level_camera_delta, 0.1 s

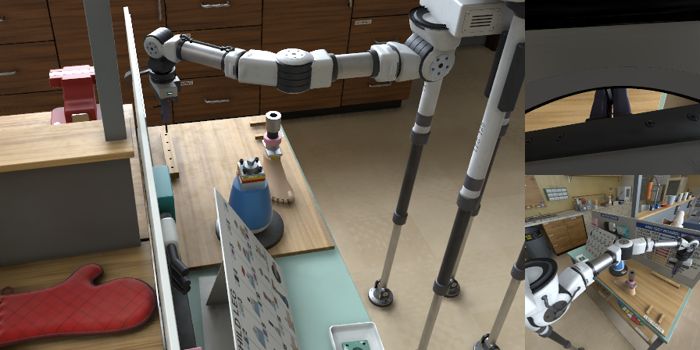R -244 944 1453, -1 100 1, -40 -1 92, 4. Base. Camera 1865, 2 62 79, 100 -3 0

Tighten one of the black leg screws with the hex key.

R526464465500487500496 B500500500
